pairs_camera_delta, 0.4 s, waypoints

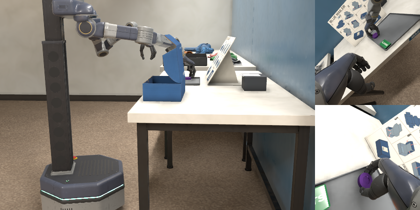R 185 -179 2176, 2 98 21, 86 -12 50, 43, tips 15 18 124, 24 75 126, 6 77 125, -10 42 56, -22 41 51. L -68 -321 2337, 2 98 21, -95 -5 29, 41, tips 15 -19 124, 21 -75 126, 4 -75 125, -13 -76 122, -27 -77 109. Base. Camera 1090, -1 -98 -21

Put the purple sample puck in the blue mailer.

R: position x=+0 y=+0 z=+0 grip=+12 thumb thumb_x=+0 thumb_y=-7 thumb_z=+0 index index_x=+0 index_y=+6 index_z=+0 middle middle_x=+0 middle_y=+5 middle_z=+0 ring ring_x=+0 ring_y=-1 ring_z=+4 little little_x=+0 little_y=-1 little_z=+3 | L: position x=+0 y=+0 z=+0 rotation rx=+0.1 ry=+0.0 rz=+0.0 grip=+1 thumb thumb_x=+0 thumb_y=+0 thumb_z=+0 index index_x=+0 index_y=+0 index_z=+0 middle middle_x=+0 middle_y=+0 middle_z=+0 little little_x=+0 little_y=+0 little_z=+0 | base forward=+0 left=+0 turn_left=+0.0
